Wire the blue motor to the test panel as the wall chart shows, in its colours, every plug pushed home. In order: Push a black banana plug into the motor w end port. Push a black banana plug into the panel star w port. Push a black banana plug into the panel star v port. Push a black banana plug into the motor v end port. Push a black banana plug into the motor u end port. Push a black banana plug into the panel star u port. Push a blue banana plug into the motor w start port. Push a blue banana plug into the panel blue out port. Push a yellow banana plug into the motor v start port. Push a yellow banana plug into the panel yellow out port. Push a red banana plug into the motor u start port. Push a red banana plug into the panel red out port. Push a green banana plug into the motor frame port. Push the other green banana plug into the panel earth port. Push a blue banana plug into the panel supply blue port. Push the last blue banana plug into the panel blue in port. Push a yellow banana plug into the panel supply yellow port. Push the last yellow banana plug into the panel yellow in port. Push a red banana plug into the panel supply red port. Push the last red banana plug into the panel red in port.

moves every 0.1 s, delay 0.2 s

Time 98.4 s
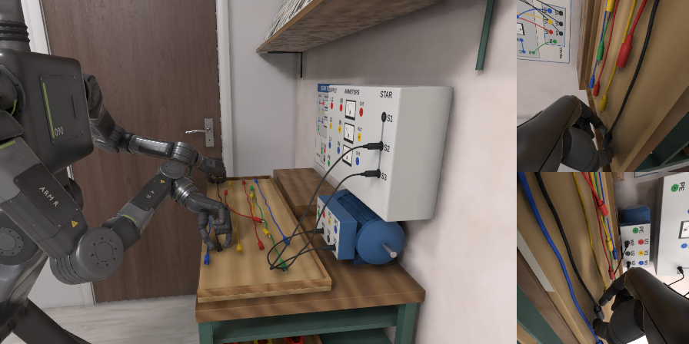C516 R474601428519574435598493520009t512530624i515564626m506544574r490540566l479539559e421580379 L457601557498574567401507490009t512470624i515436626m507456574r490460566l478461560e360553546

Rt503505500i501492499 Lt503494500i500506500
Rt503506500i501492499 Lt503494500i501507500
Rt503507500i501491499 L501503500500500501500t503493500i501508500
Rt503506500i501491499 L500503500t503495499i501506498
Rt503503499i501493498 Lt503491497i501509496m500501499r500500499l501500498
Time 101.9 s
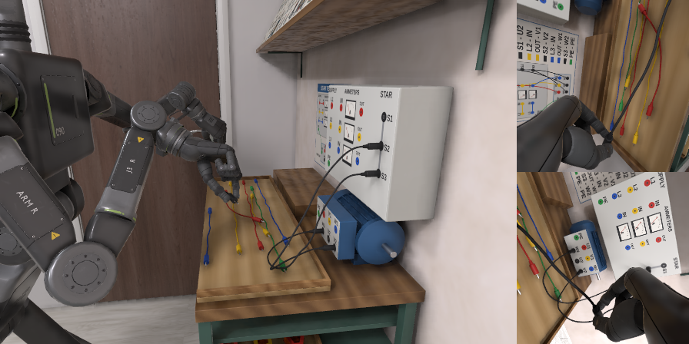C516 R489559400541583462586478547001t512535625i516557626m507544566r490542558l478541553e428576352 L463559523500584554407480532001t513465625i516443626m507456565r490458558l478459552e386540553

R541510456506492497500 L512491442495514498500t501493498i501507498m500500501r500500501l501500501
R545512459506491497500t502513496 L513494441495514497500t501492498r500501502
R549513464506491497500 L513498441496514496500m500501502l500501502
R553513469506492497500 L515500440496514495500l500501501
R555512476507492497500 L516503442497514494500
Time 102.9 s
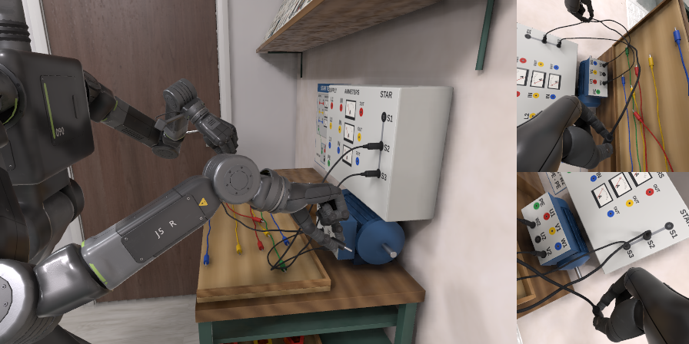C516 R538569371555583494567460563001t512535625i516556626m507545563r490543556l478542551e430563327 L480558465533587536431496573001t513465625i516443626m507456566r490458559l478460553e420556525

R521501503502497498500 L525518450498514493500t502486496l500499498
R512501504 L527521452498514493500t502486495i502513495m500499498
R505500503500499500500t503512497i502490497m500500499 L529524456498514493500r500500499
Rt502508498i501494498m500499500 L532526460499514493500
Rm500499502r500500501l501499501 L535529465499514493500
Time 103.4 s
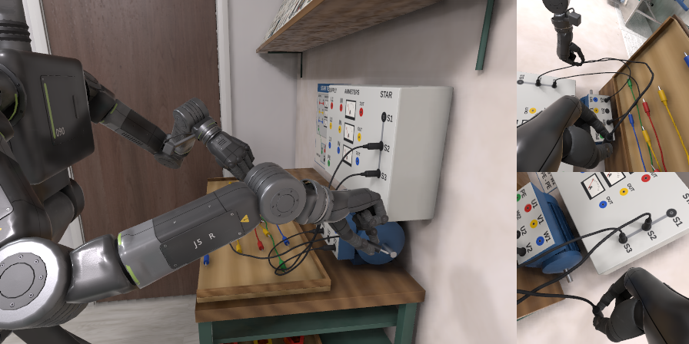C516 R549569371557582500563456564001t512535625i516557626m507545563r490543556l478542551e436559330 L494568439550583524451504587001t512465625i516443626m507455564r490457557l478458551e426560511

Ri501493498r500499502l501499502 L538530469499515493500
Rt502508498m500500502r500499502 L539531476498515494500
Rm500500502 L538530483498514495500
L534527490499513495500
L530523495499512496500
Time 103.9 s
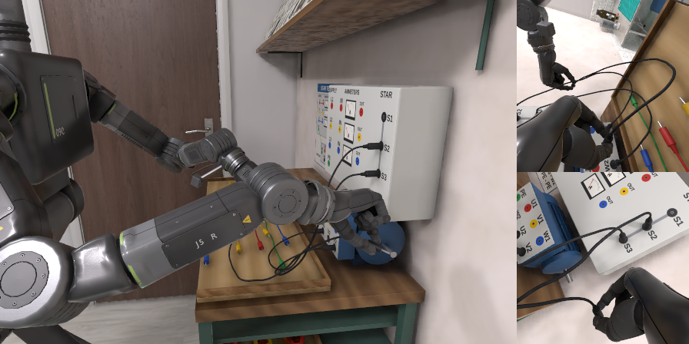C516 R549570371557582500563456564001t513535625i516558626m507544566r490542558l478541553e436559330 L514583423562578510474508596001t512465624i516443626m507455563r490457556l478458551e431560502

L527520500499509497500
L526517502499505498500
L524513503499502499500
L521508503
L515504503t503487496i502512496m500500499
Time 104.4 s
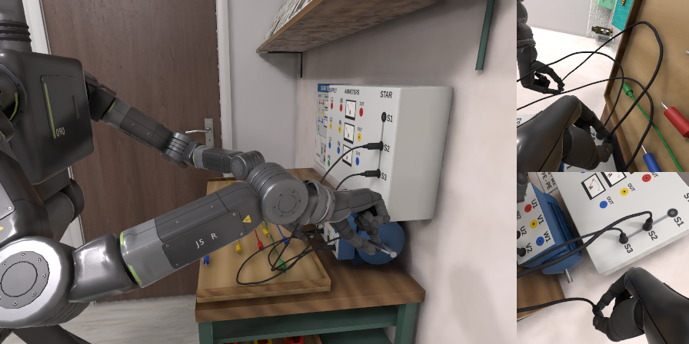C516 R549570371557582500563456565001t513535625i516558626m507544567r490542559l478541553e436559330 L528593421566575501487510599001t512465624i516443626m507455563r490457556l478458551e437554496

L508500503t502491498i501509498
L503499502t502493498i501506498m500501501r500500501l501500501
Lt502492498i501507498m500501502r500500502
Lm500501503r500501502l501501502
hold
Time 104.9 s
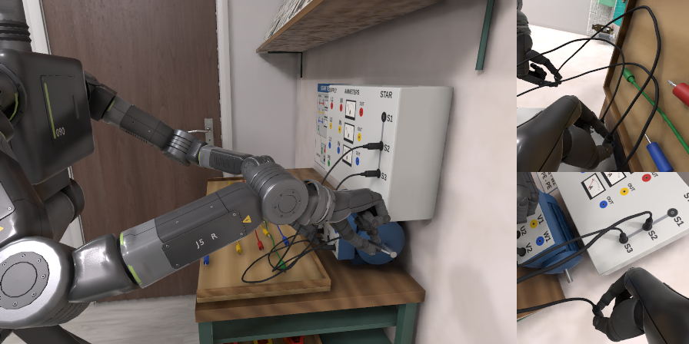C516 R549570371557582500563456565001t513535625i516558626m507544567r490542559l478541553e436559329 L533594422566575501487510599001t513465625i516443626m507456564r490457557l478458552e439552494

hold
hold
L498498501
R498497503 L497498502
L497499503
hold
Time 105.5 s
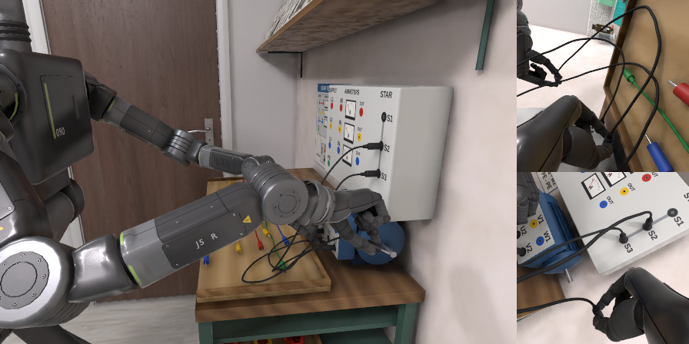C516 R548570371557582500563456564001t513535625i516558626m507544567r490542559l478541553e436559330 L533594422566575501487510599001t513465625i516442626m507456566r490458559l479459553e439552494

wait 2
L499498500
L500498500500501500500
L502498500
L503498500
L503498501
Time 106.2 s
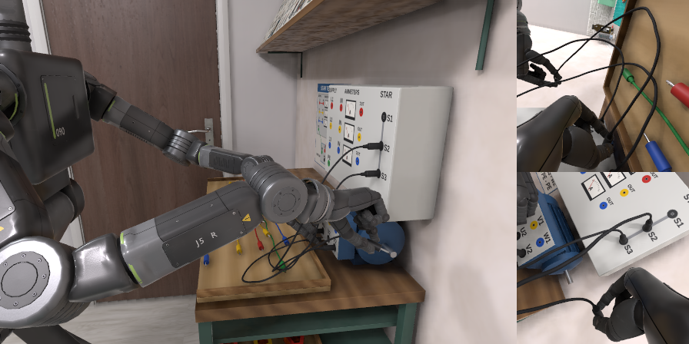C516 R548569372557582500563456565001t513535625i516558626m507544567r490542559l478541553e436559330 L533594422566575500488510599001t513465625i516442626m507456566r490458559l479459553e439552494

L503498501
hold
hold
hold
L500499501
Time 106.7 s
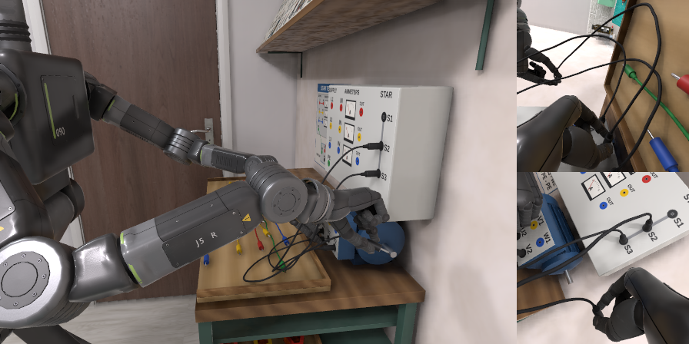C516 R548569372557582500563456565001t513535625i516558626m507544567r490542559l478541553e436559330 L534594422566575500488510599001t513465625i516442626m507456566r490458559l479459553e440551493

L502499501
L503498501
L504498501500500499500t500492498m499500501r500500501l500500501
L503499502i502509497
Lt499490497i502510497m500500499r500500499l500500499
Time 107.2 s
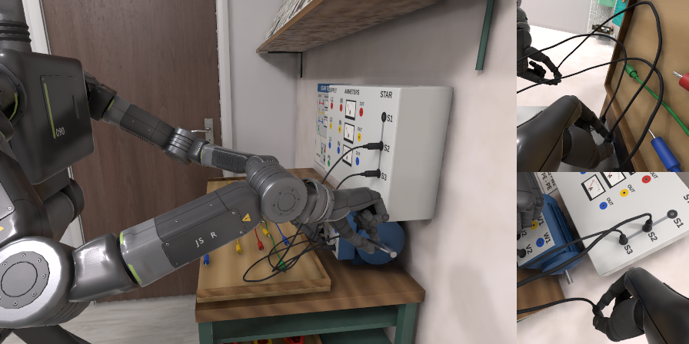C516 R548569372557582500563456565001t513535625i516558626m507544567r490542559l478541553e436559330 L535594422566575500488510599001t514465625i516442626m507456566r490458559l479459553e441551492

R499499501 Lt499489496i502511496r500499498l500499498
Lt499487496i501512496m500499498
Lt500487496i502513496m500499498r500499498l500499499
Lt500486496i502513495
Lt500490497i502510497
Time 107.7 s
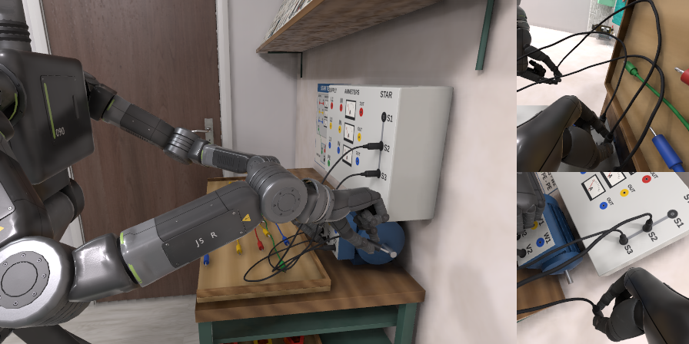C516 R548569372557582500563456565001t513535625i516558626m507544567r490542559l478541553e436559330 L536594422566575500488510599001t513465624i516443626m506455565r490457557l478459552e441551492

L499499501t500496499i500503499r500500501
L498499500t500501500i499499500m500500501
L497501501i499499500
L496502502500499499500t500502500i499498500
Lt500502500i500498500
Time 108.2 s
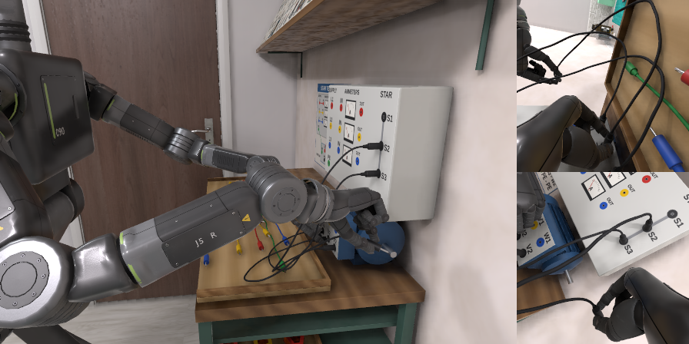C516 R548569372557582500563456565001t513535625i516558626m507544567r490542559l478541553e436559330 L536594422566575500488510599003t513467625i516442626m507455564r490457557l478458552e441551492

L497500501500500499500t501504499i500494499m500501501r500501501l500501501
Lt501502500i499496499m500499503r500502503l501502503
Lt502494500i501506500m500501509r500502508l501502508
Lt501494500i500505500
Lt501494500i501507500
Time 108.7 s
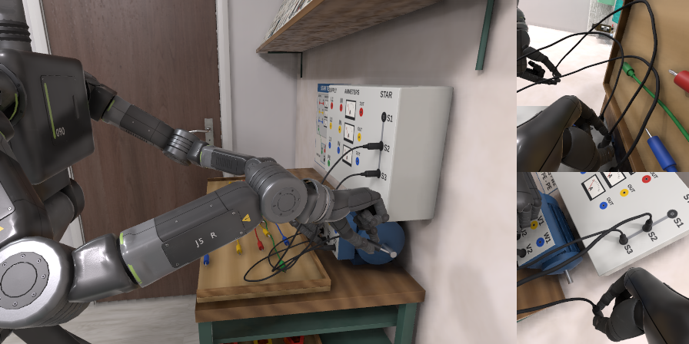C516 R548569372557582500563456565001t513535625i516558626m507544567r490542559l478541553e436559330 L535595422567574501488510599009t514470624i515437626m507455567r490459560l478460554e440552493

Lt501493498i501509497l500500501
Lt502479492i504523491m500500498r500500498l500500498
Lt505466483i507534481m500500497r500500497
L499498501t506462480i508537478m500500497r500500497l501500497
L501498502i507538477m500500497r500500497
